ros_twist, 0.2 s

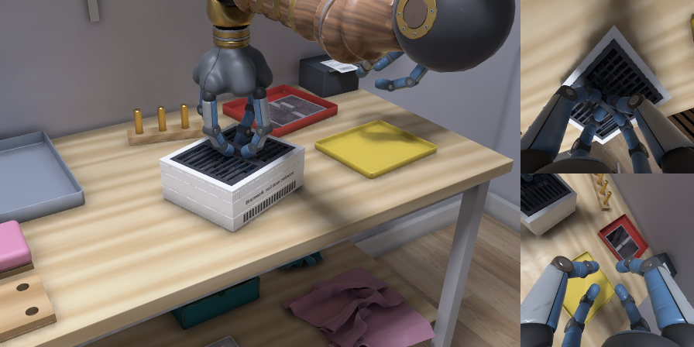R 539 -192 180, 66 7 -75, 1 -100 -8, 50, tips 0 -34 179, 35 0 179, 0 35 179, -34 0 179. L 638 117 101, 0 -1 -100, -1 -100 1, 7, tips 0 12 178, 29 0 178, 0 -15 178, -28 0 178. Base. Camera 59 787 544, 53 -69 -49, -79 -62 0

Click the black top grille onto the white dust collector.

right_twist: {linear: {x: -0.002, y: 0.000, z: 0.001}, angular: {x: 0.00, y: 0.00, z: 0.00}}
right_gripper: {position: 0.050}
right_thumb: {thumb_x: 0.000, thumb_y: 0.000, thumb_z: 0.000}
right_index: {index_x: 0.000, index_y: 0.000, index_z: 0.000}
right_middle: {middle_x: 0.000, middle_y: 0.000, middle_z: 0.000}
right_ring: {ring_x: 0.000, ring_y: 0.000, ring_z: 0.000}
left_twist: {linear: {x: 0.005, y: -0.007, z: -0.032}, angular: {x: 0.00, y: 0.00, z: 0.00}}
left_gripper: {position: 0.000}
left_thumb: {thumb_x: 0.000, thumb_y: 0.000, thumb_z: 0.000}
left_index: {index_x: 0.000, index_y: 0.000, index_z: 0.000}
left_middle: {middle_x: 0.000, middle_y: 0.000, middle_z: 0.000}
left_ring: {ring_x: 0.000, ring_y: 0.000, ring_z: 0.000}
cmd_vel: {linear: {x: 0.000, y: 0.000}, angular: {z: 0.00}}
